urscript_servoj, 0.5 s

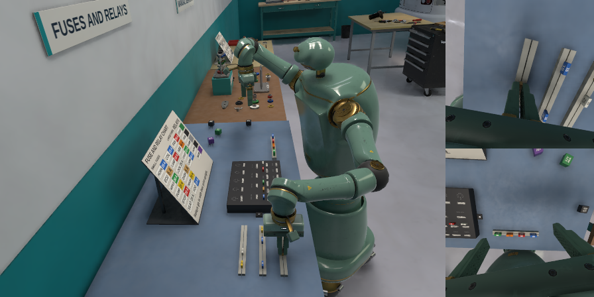R joints 142 30 -95 106 -93 117 -142, 421 -100 257, 0 0 -100, 0 -100 0, 110. L joints 67 75 -44 76 119 -119 -68, 487 583 25, 1 0 -100, 97 -26 1, 4. Torso joints 213. Base. Camera 724 1247 765, -11 -87 -48, -98 17 -8
servoj([2.4826, 0.5233, -1.6504, 1.8569, -1.6244, 2.0341, -2.4844]) # right
rq_move(0) # right
servoj([1.1607, 1.3036, -0.7659, 1.3271, 2.0696, -2.0723, -1.1905]) # left
rq_move(245) # left
set_torso([0.213])
set_base([0.000, 0.000, 0.0000])

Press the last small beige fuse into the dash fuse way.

servoj([1.2743, 1.3246, -0.7815, 1.4012, 2.2020, -2.2505, -1.0228]) # left
rq_move(255) # left
